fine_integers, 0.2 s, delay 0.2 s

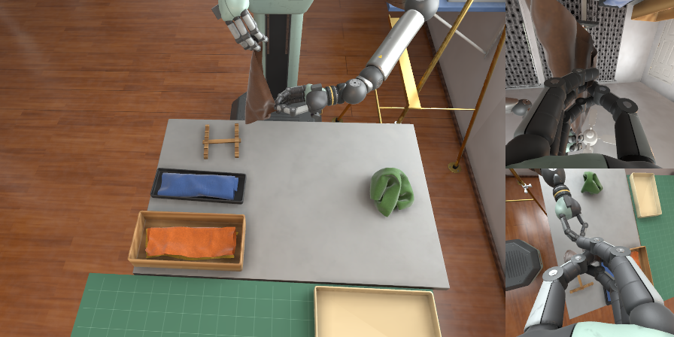R 624 -52 1212, 31 51 -80, 95 -14 28, 0, tips 0 -2 144, 23 -8 143, 0 11 149, -23 -5 143. L 652 15 1000, 19 -98 -8, 98 19 4, 0, tips 0 5 145, 23 3 143, 0 -8 149, -23 7 143. Base. Camera 1445 10 1870, -54 -6 -84, -6 100 -4
62353,-5153,121231,-20652,-19403,-9082,0,0,-222,14365,2303,-806,14261,0,1106,14936,-2303,-541,14310,65178,1504,100032,11432,13307,-9994,0,0,484,14481,2303,336,14315,0,-821,14892,-2303,681,14297,0,0,0

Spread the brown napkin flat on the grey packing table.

61715,-5628,120589,-18480,-22657,-9332,0,0,1017,13683,2303,-833,14244,0,-637,14211,-2303,-569,14294,64484,3381,100448,12126,13785,-9317,60,0,-1093,13601,2303,356,14252,0,755,14244,-2303,782,14260,25,-14,1
